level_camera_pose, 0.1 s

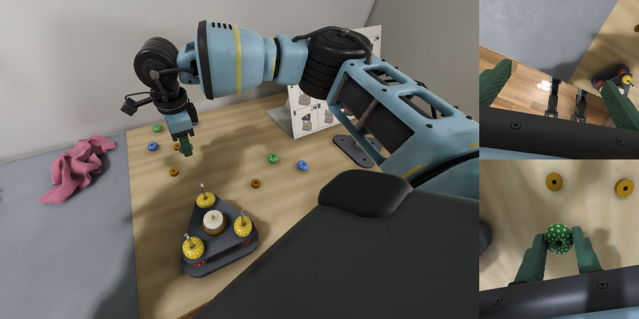R -142 339 348, 1 100 1, -42 0 91, 32. L -375 43 101, 0 100 0, 79 0 61, 110. Base. Head -38 48. Camera 431, 0 75 67, 100 0 0
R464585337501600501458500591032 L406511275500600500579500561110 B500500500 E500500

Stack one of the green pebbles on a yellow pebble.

R474579331501600500458500591000
